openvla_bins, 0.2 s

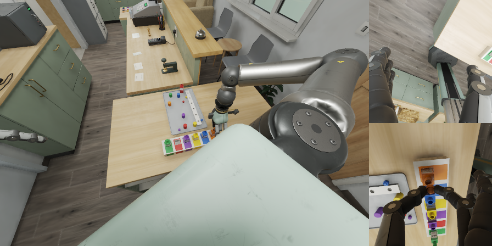R 174 25 695, 1 59 80, 24 78 -58, 9, tips 0 -15 144, 23 77 145, 0 12 146, -23 76 145. L -482 85 332, 0 55 84, 79 -52 34, 126, tips 0 76 145, 23 -74 147, 0 -74 147, -23 -74 147. Base. Head -38 57. Camera 1579, 0 -54 -84

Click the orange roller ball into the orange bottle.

128 131 135 128 128 128 0 128 128 128 128 128 128 128 128 128 128 128 128 128 128 128 128 128 128 255 128 128 128 128 128 128 128 128 128 128 128 128 128 128 128 128 128
